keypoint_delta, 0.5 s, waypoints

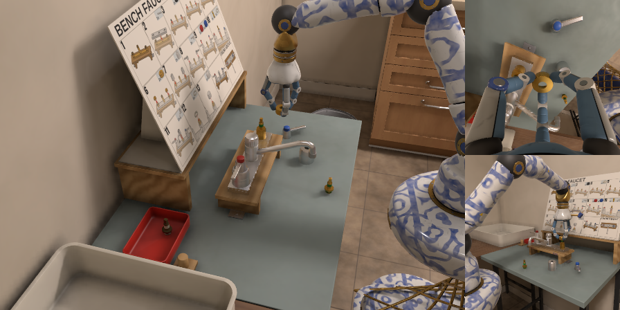R 124 710 1130, 0 100 -1, 91 0 -41, 30, tips 0 -22 146, 19 12 146, -21 12 146. Base. Camera 871, -1 61 79, 100 2 0

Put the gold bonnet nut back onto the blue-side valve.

R443492478510500489486500511t500515494i482489490m518489491 B501501500
